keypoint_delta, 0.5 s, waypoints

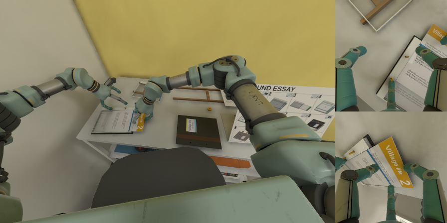R -163 520 376, -46 89 -3, 51 24 -83, 64, tips 0 -40 147, 35 19 146, -35 20 147. L -309 501 488, 37 89 25, 85 -22 -47, 119, tips 0 68 146, 59 -34 147, -58 -32 147. Base. Head -8 51. Camera 1339, 0 78 63, 100 0 0

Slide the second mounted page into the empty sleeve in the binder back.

R434499496506503497501500504t500500500i500500500m500500500 L499504499506497498498502502t500500500i500500499m496498500 B500500500
